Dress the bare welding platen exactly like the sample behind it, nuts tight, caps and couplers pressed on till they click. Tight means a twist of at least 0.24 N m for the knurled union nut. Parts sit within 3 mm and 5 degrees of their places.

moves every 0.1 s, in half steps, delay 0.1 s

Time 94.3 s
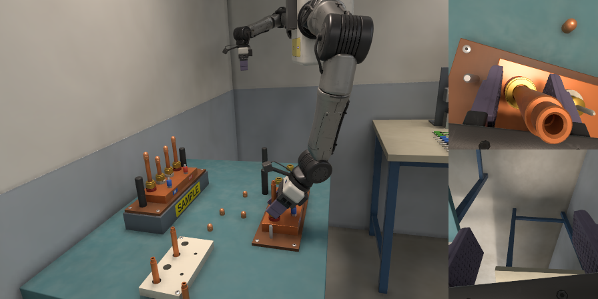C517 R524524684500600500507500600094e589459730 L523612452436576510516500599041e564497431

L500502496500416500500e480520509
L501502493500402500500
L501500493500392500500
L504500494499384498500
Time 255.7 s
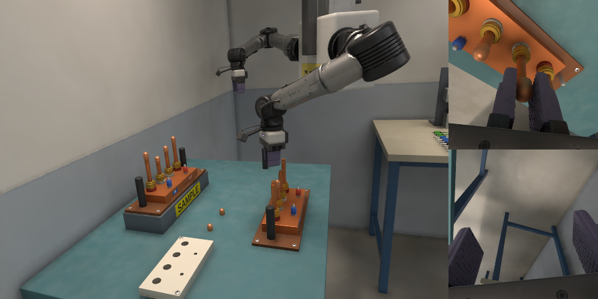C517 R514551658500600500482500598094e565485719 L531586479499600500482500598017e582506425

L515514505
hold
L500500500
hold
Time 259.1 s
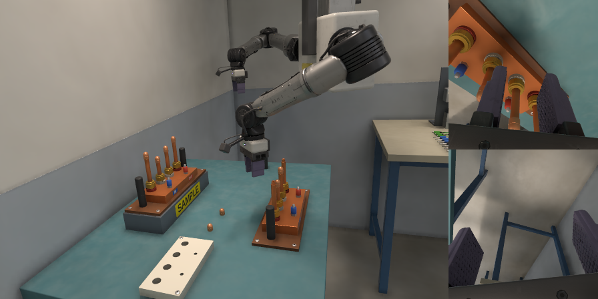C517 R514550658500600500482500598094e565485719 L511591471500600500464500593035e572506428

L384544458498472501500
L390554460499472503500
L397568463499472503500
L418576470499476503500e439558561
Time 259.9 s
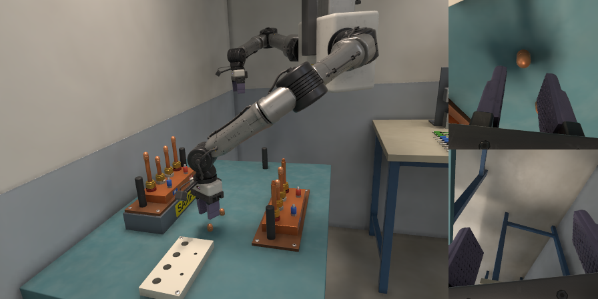C517 R514551658500600500482500598094e565485719 L477616458501600500435500576035e545524449

hold
hold
hold
hold
L502518499
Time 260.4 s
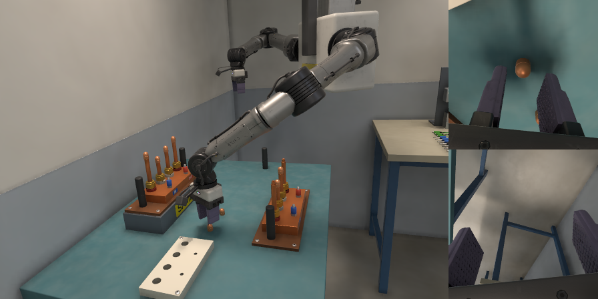C517 R514551658500600500482500598094e565485719 L477619457500600500435500576035e544527451

L501538497
L502544499
L500536500500498500465
L498522501
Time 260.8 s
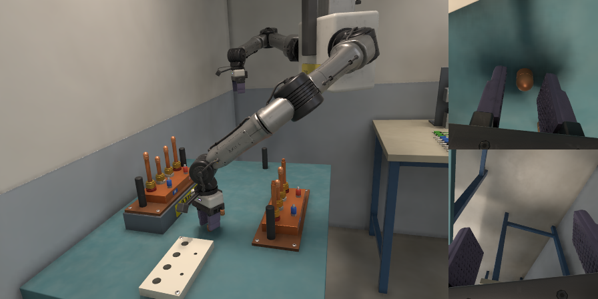C517 R514551658500600500482500598094e565485719 L477625457500600500435500576035e544532453

L500508500
hold
hold
hold
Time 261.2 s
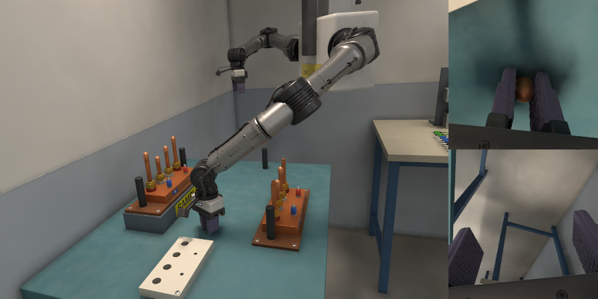C517 R514551658500600500482500598094e565485719 L477628457500600500435500576017e543534455

L500496500
L500476500
L502450499e507456475
L509416496
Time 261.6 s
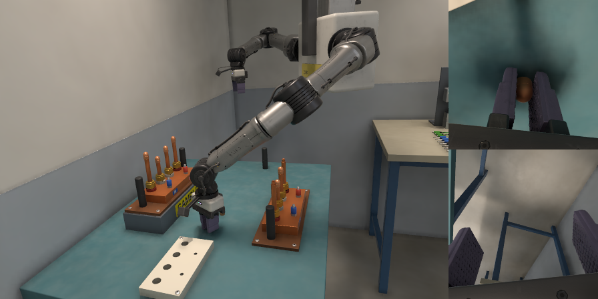C517 R514551658500600500482500598094e565485719 L477627457500600500435500576016e544532454

L522390495
L544380492
L568382491e574416428
L592398487e587430428
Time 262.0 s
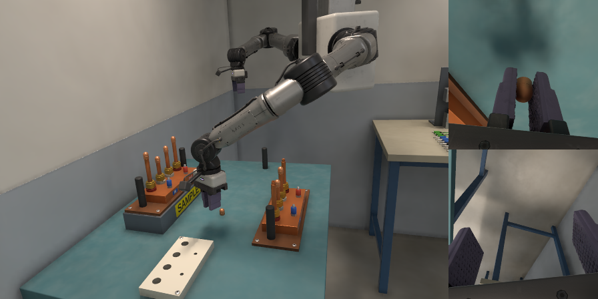C517 R514551658500600500482500598094e565485719 L482605457499600499435500576016e551517442

L610418484e607446431
L625436482e621466436
L627446483e624474445
L617466485e615490458
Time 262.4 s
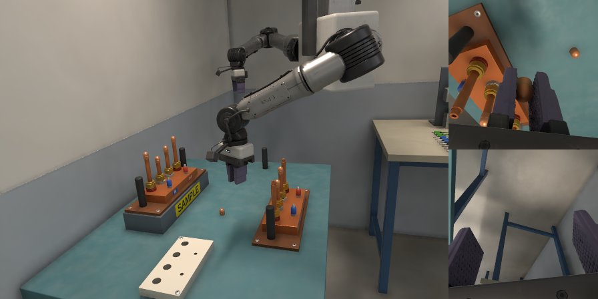C517 R514550658500600500482500598094e565485719 L503586454499600499435500576016e573505428

L599480486e597500472
L566502492e563506484
L537518495e530506494
L512516497
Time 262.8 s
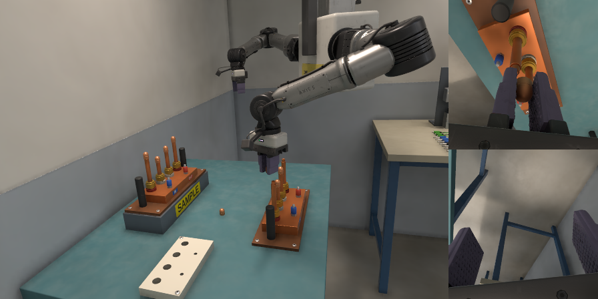C517 R514551658500600500482500598094e565485719 L524582452500600500435500576016e593504422

hold
hold
hold
L502512499
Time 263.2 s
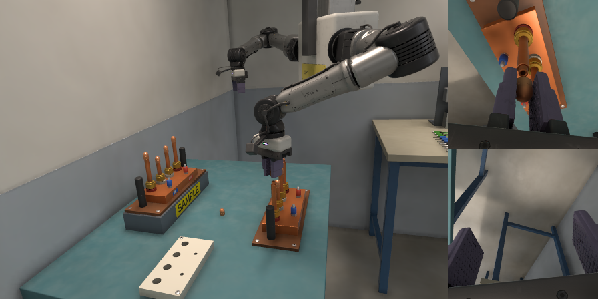C517 R514551658500600500482500598094e565485719 L525584451500600500435500576016e594505422

L502524499
L500526500
L500522500
L500518500
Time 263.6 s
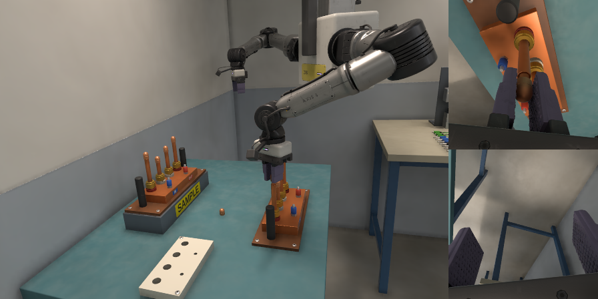C517 R514551658500600500482500598094e565485719 L525588451500600500435500576016e593506422

L500518500
hold
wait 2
L502504499
L500500500
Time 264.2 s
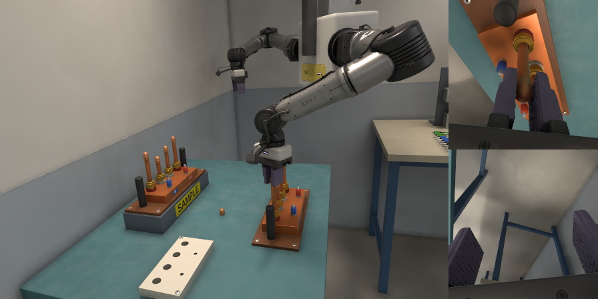C517 R514551658500600500482500598094e565485719 L525590451500600500435500576016e592506423

hold
hold
L500500500500500500515
L500500500500500500511
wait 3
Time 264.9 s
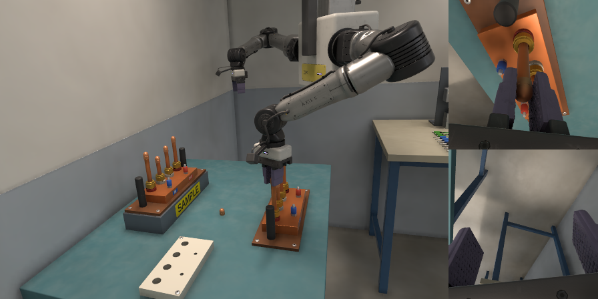C517 R514551658500600500482500598094e565485719 L525590451500600500435500576021e592506423

hold
L500488500
L500470500
L487458510500500500507
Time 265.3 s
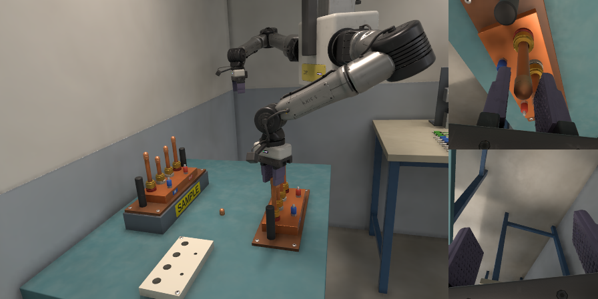C517 R514550658500600500482500598094e565485719 L525589451500600500435500576027e592506422

L464456528
L436470549e430486519
L414498565e394488532
L405520573
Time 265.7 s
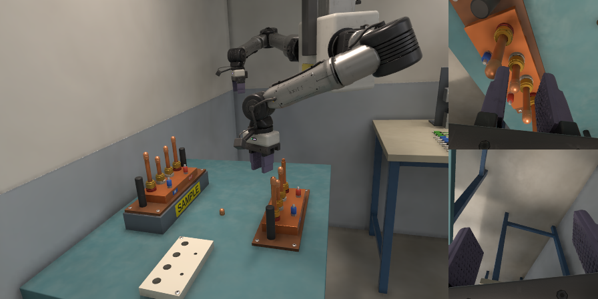C517 R514551658500600500482500598094e565485719 L516581458500600500435500576034e586504424

L405534573
L412548568
L420566562
L435586551
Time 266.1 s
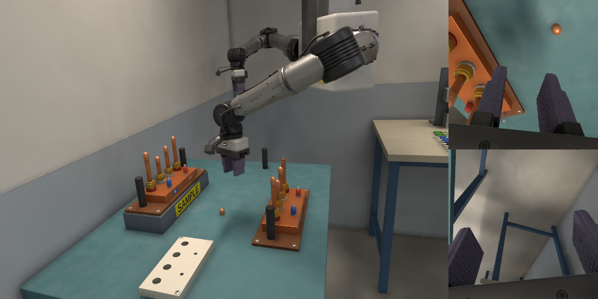C517 R514551658500600500482500598094e565485719 L496590473501600500435501576034e561506434

L451602538e434556559
L468602522e457556547
L483590511e474552535
L494572502e488542523
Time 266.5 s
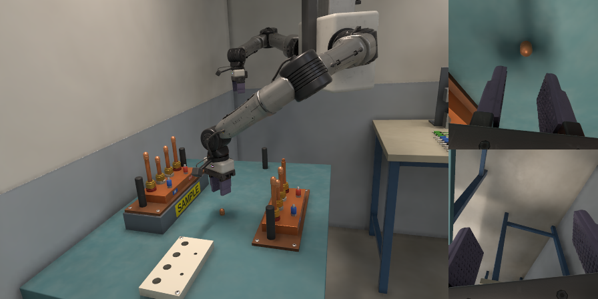C517 R514550658500600500482500598094e565485719 L487607480501600500435500576034e547517446

L499550498e492528517
L499528498
L499510498
hold
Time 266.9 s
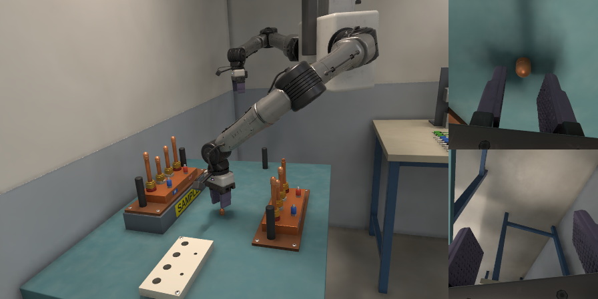C517 R514550658500600500482500598094e565485719 L486619480500600500435500576034e544524450

hold
hold
L500520500
L500538500
L502544499
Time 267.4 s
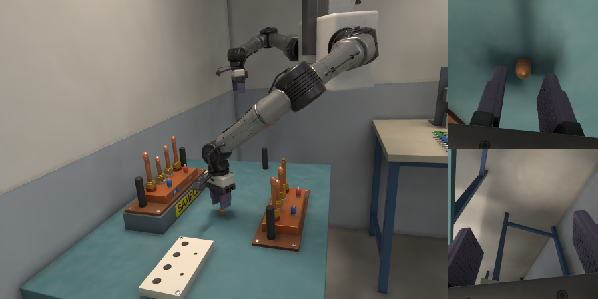C517 R514551658500600500482500598094e565485719 L486620480500600500435500576034e544525450

L502536499500500500466
L499520498
hold
hold
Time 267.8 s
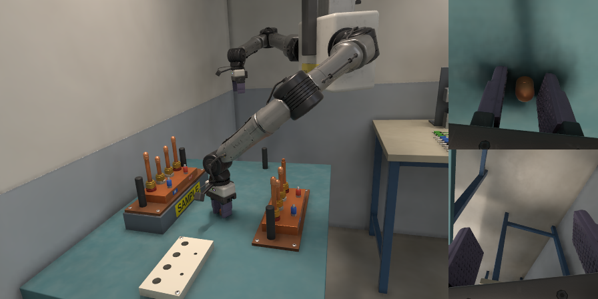C517 R514551658500600500482500598094e565485719 L486627480500600500435500576034e543530453

L500500500
hold
L500496500
L502480499
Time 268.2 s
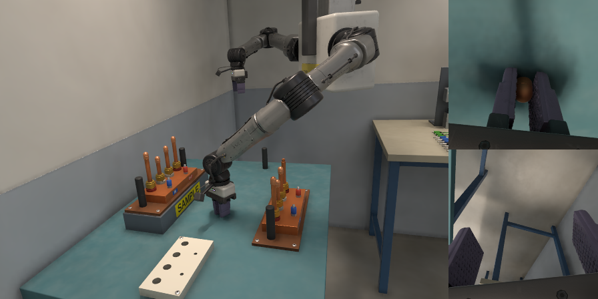C517 R514551658500600500482500598094e565485719 L486628480500600500435500576017e543530453

L503456501
L509424501e511448469
L519402503e521430458
L539390510e531430454
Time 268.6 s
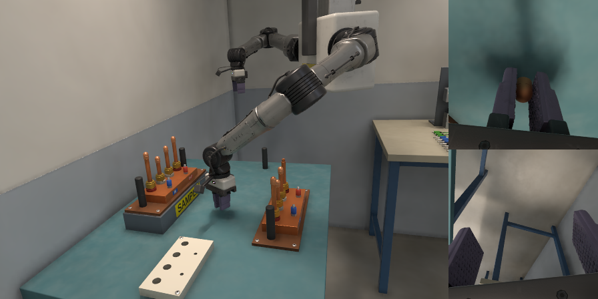C517 R514551658500600500482500598094e565485719 L487621480500600500435500576016e545524449

L559390516e542432452
L580402520e554438449
L597418524
L609436527
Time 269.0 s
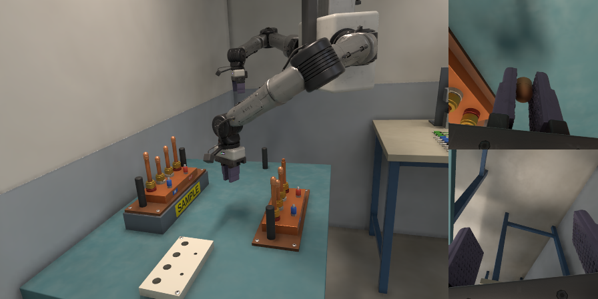C517 R514551658500600500482500598094e565485719 L496599483499600500435500576016e554510439

L617450531
L620458532
L617464531e553488471
L605476527e543492478
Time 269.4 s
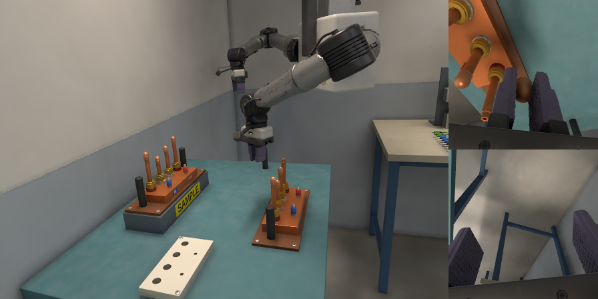C517 R514550658500600500482500598094e565485719 L519586489499600500435500576016e567505431

L586490522e531504487
L556508515e518510490
L529518507e507510495
L510516502e500510500
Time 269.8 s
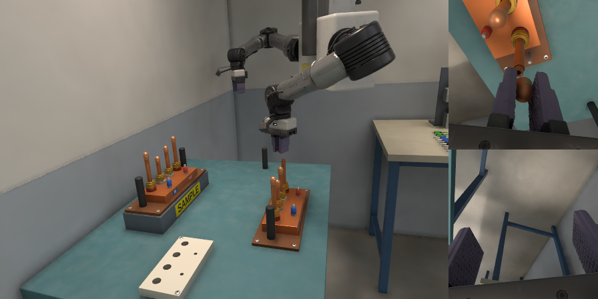C517 R514551658500600500482500598094e565485719 L539582495500600500435500576016e574505428

L503506501e499500498
hold
hold
L500512500
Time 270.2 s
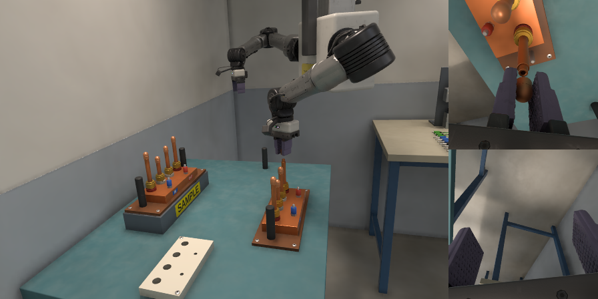C517 R514550658500600500482500598094e565485719 L541584495500600500435500576016e574506428

L499524498
L499526498
L500522500
L500520500
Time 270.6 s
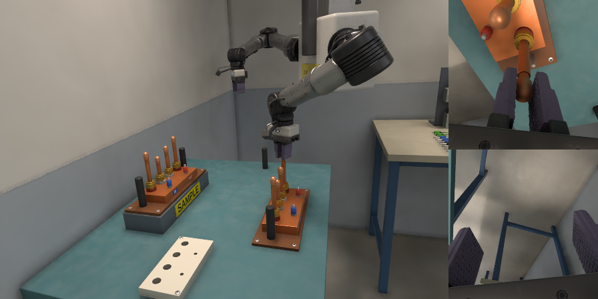C517 R514551658500600500482500598094e565485719 L541588495500600500435500576016e573508428

L500518500
L500510500
hold
hold
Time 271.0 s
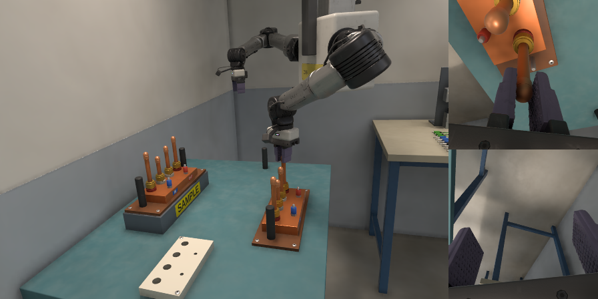C517 R514551658500600500482500598094e565485719 L541590495500600500435500576016e572509429

L500504500
L500500500
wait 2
L500500500501500502515
L500500500501500502511
L500500500500500500500
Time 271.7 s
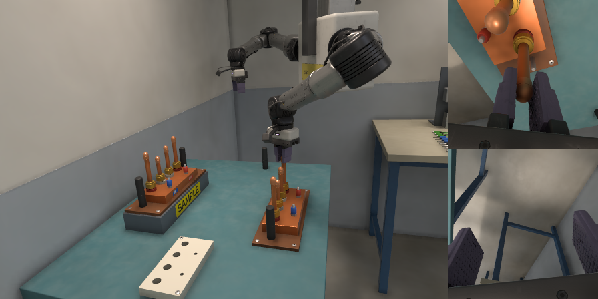C517 R514551658500600500482500598094e565485719 L541590495500600500435500576016e572509428

hold
hold
hold
L500488500
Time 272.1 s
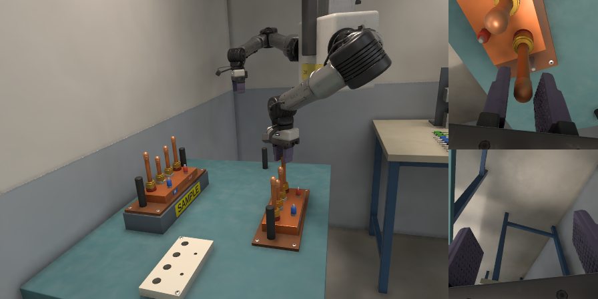C517 R514551658500600500482500598094e565485719 L541590495500600500435500576027e572509428

L500470500
L499456518500500500513
L497454549498498501500
L494470583497496503500
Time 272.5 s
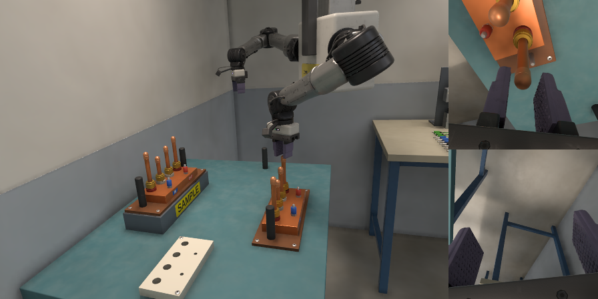C517 R514551658500600500482500598094e565485719 L541585496500600500435500576027e573507428

L494498609497494503500e379510573
L495518622497492503500
L494524624496492506500
L492522625496492506500
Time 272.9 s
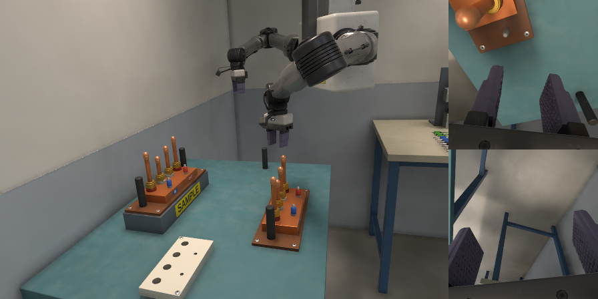C517 R514551658500600500482500598094e565485719 L539582514498600498432500574040e549509442

L495522626496492506500
L495522626495492504500
L494524624495492504500
L493524622496492506500
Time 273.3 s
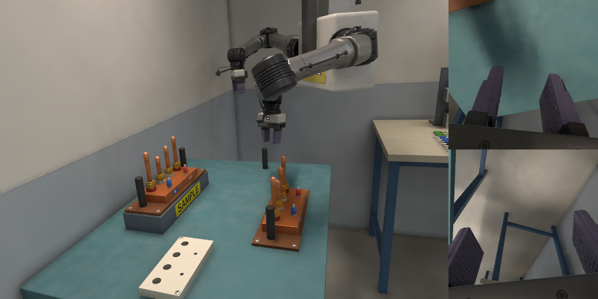C517 R514551658500600500482500598094e565485719 L537587540494600494428500569040e528519469

L494524620496494506500
L496526608497494503500e477528620
L496530588499494503500
L497532560499496503500
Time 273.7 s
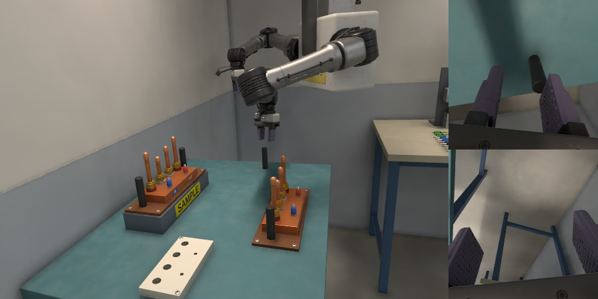C517 R514551658500600500482500598094e565485719 L535593569491599489424500565040e519527497

L498532531
L498524512
hold
hold
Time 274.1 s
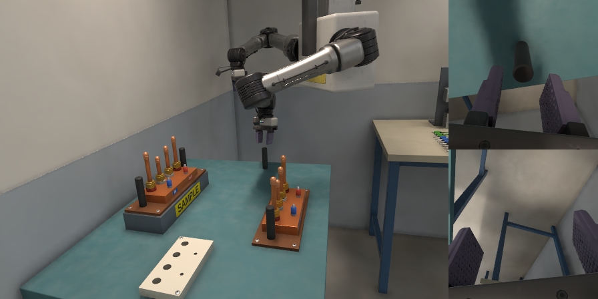C517 R514551658500600500482500598094e565485719 L535599578490599488423500563040e519532507

hold
L499516498
L499536498
L502552499
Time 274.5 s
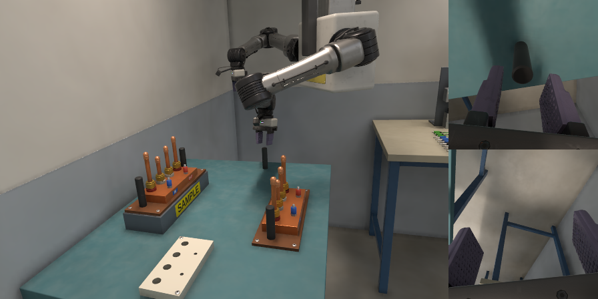C517 R514551658500600500482500598094e565485719 L535600577490599489423500563040e519532506

L502556499
L500548500
L500534500500500500460
L500518500
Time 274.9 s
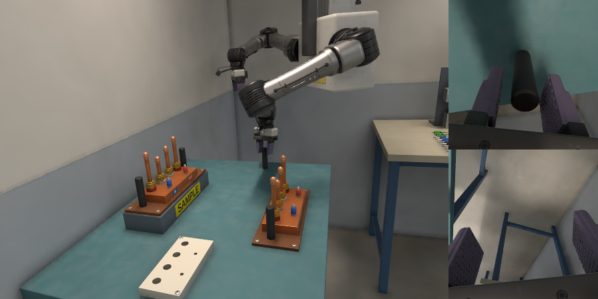C517 R514551658500600500482500598094e565485719 L535610577491599489423500563040e522539507

L500506500
hold
hold
hold
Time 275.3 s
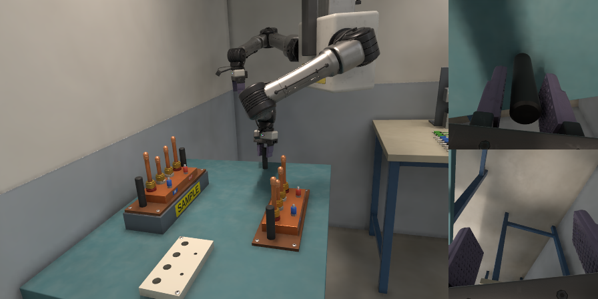C517 R514551658500600500482500598094e565485719 L535614577490599489423500563030e522540507

L500500500
hold
L499496498
L501480491500498500500
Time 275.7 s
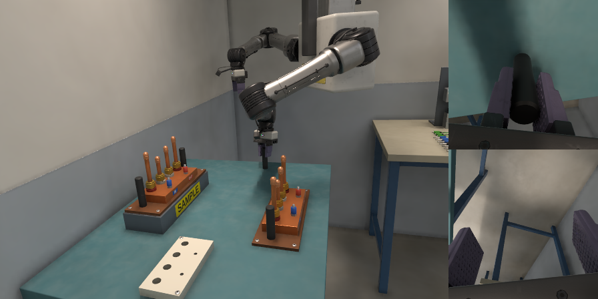C517 R514551658500600500482500598094e565485719 L535614577491599489423500563023e522540507

L504460479500492500500
L508452442500478500500
L511454404500464500500
L515460376500456500500
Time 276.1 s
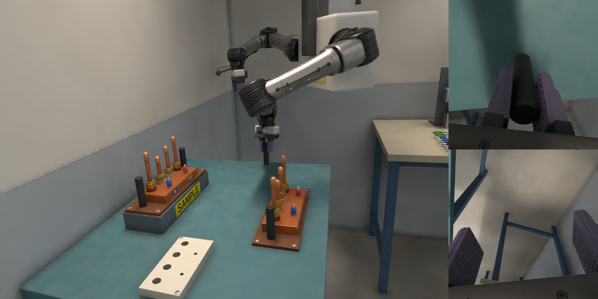C517 R514550659500600500482500598094e565485719 L536606569492599488416499555023e522537501

L517464367499452498500
L519468366497448499500e544470364
L518468364497448499500
L518468364500448500500
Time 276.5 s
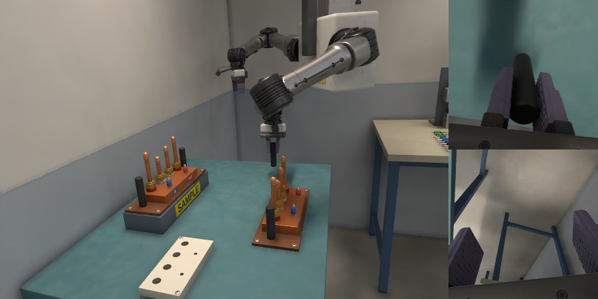C517 R514550658500600500482500598094e565485719 L540598541496599486402500522023e529532473

L518470368500450500500
L517480382498458501500
L513494403497466499500
L508510438499480498500
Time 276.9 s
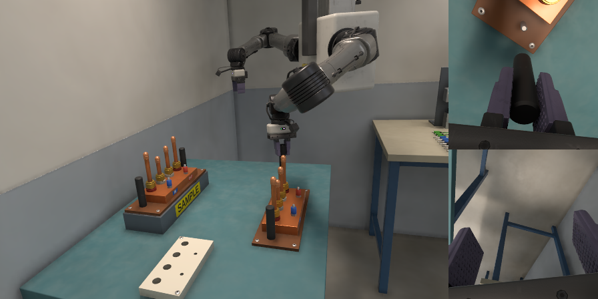C517 R514551658500600500482500598094e565485719 L545593515501599485401499489023e548524446

L503520466500490500500
L501516487
hold
hold
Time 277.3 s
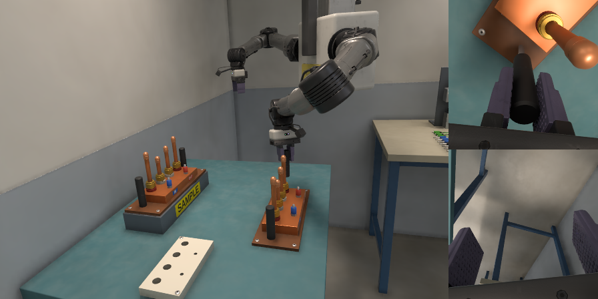C517 R514551658500600500482500598094e565485719 L546595509502599485402500481023e557524439

hold
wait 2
L500518500e495504504
L500532500
L500534500
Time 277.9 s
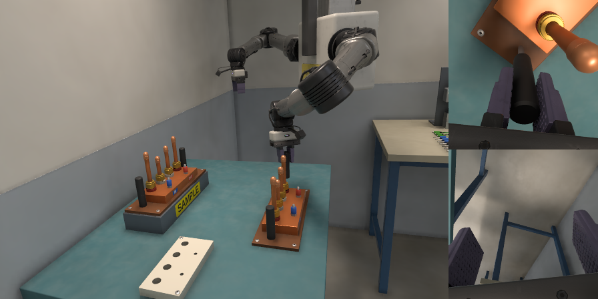C517 R514551658500600500482500598094e565485719 L546598509502599485402500482023e557524439

L500528500
L500536500
L500546500
L500544500
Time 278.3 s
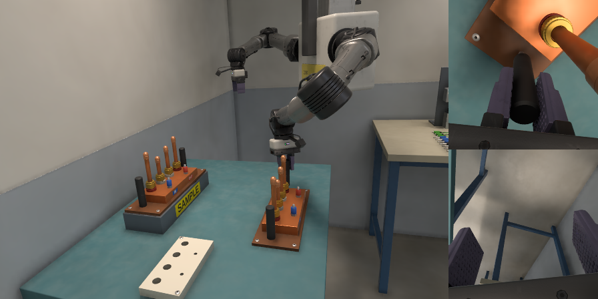C517 R514551658500600500482500598094e565485719 L546604509503599485402500482023e557528440

L500534500
L500518500
L500506500
hold
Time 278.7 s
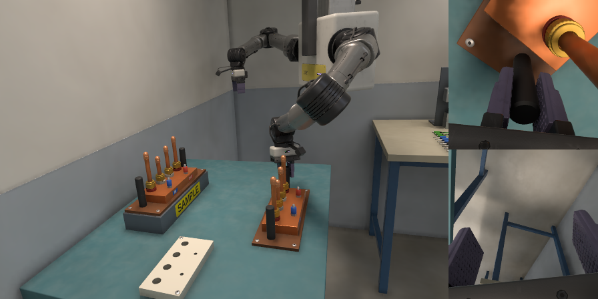C517 R514551658500600500482500598094e565485719 L546611509503599485402500482023e557532442

hold
L500504500500500500515
L500504500500500500511
hold
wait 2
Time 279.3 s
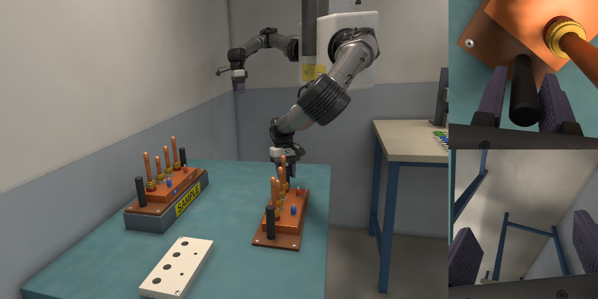C517 R514551658500600500482500598094e565485719 L546612509503599485402500482036e557532442

hold
L500488500
L500470500
L500448500
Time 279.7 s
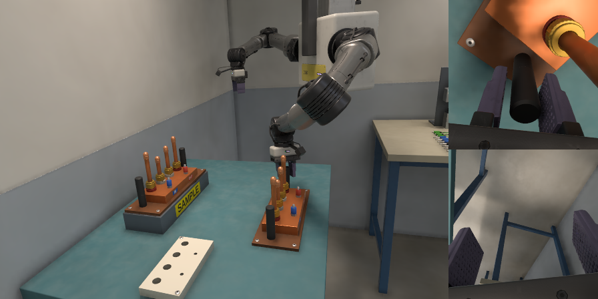C517 R514550658500600500482500598094e565485719 L546610509503599485402500482034e557532442

L500426500e498456486
L501406508e492448491
L502392521e480446500
L506396545500500500540e457456522
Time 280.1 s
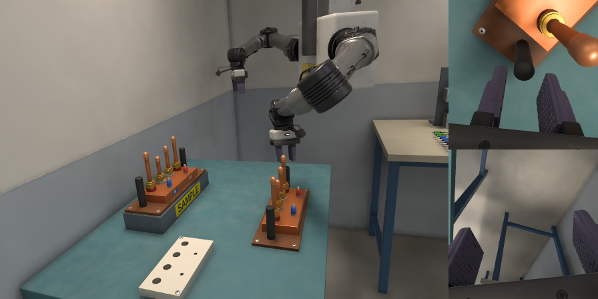C517 R514551658500600500482500598094e565485719 L546593510502599485402500482034e556524440

L510414574500500500540e428472555
L514440600499500498540e403492589
L519464616499500498540e396510614
L523482621500500500540e404522632
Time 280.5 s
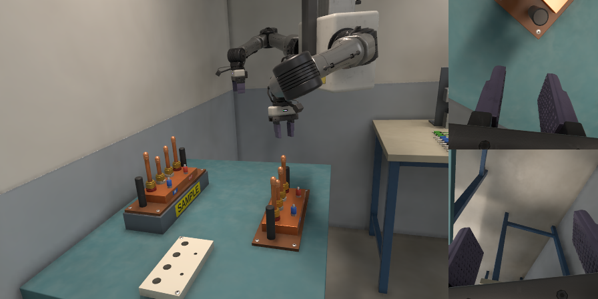C517 R514551658500600500482500598094e565485719 L548577526502599485402500482041e542517450

L522494619502500499540
L518500610502500499540
L516500593
L512500569
